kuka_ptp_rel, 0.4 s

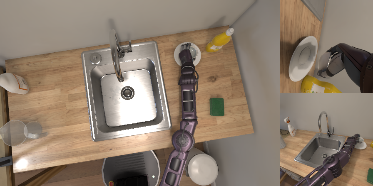R joints 94 35 -113 26 90 -20 -43, 747 -465 992, 42 -70 -57, 88 48 6, 60, tips 12 7 105, 18 80 107, 4 79 105, -11 75 102, -23 76 91. Torso joints 603. Camera 477 -157 1890, 12 -2 -99, -16 -99 0

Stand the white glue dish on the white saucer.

PTP_REL {A1 -1.65, A2 0.46, A3 4.56, A4 0.34, A5 -4.93, A6 -0.36, A7 1.14}
GRIP(44.8)
SET_torso({t1 -17.9})
